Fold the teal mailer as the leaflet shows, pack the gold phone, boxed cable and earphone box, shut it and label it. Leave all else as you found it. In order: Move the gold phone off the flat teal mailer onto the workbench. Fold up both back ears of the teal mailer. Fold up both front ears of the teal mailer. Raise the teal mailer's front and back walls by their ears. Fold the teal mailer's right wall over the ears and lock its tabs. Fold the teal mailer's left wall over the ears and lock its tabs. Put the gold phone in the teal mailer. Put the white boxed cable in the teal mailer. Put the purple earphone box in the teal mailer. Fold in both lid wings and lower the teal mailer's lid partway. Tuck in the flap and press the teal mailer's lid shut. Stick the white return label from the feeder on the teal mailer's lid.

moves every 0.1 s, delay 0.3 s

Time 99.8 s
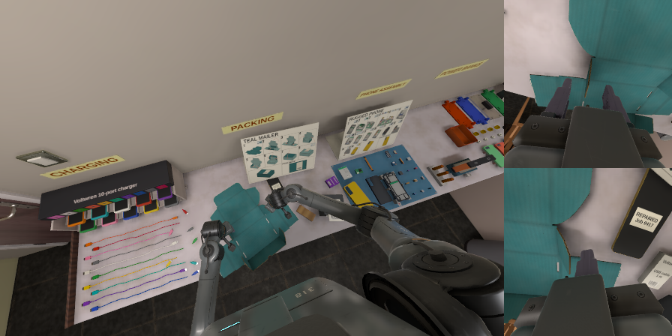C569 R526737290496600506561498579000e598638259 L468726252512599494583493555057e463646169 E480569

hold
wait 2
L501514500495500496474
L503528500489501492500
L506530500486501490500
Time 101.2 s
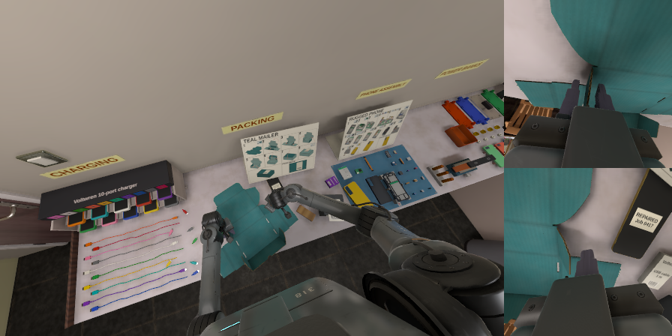C569 R526737290496600506561498579000e598638259 L470740251526593473583493555024e469647187 E480569

hold
hold
R493500495
R485500490
R482500487
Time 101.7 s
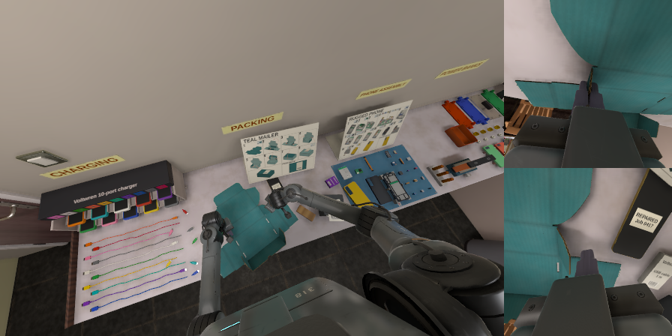C569 R526737290496600506561498579000e598638259 L470740251526593473583493555007e469647187 E480569

R484500488e489504500
R485499489
R485499491
R485499490
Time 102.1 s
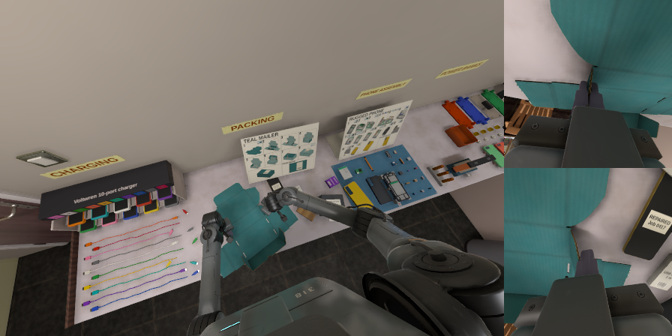C569 R519737285496600506561498579000e594640258 L470740251526593473583493555007e469647187 E480569

R489498492
R504494502
R519490512499500500540
R523488511499502500540
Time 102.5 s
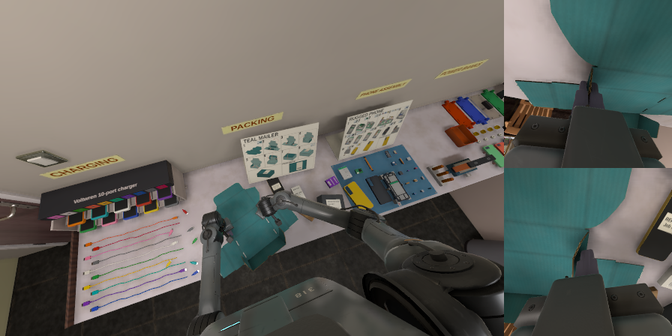C569 R513736281496600506561497579000e590642257 L470740251526593473583493555007e469647187 E480569

R518488502498505501540
R518484490496509503540
R522479482495513504540e525495481
R525480476494515504540e527493479
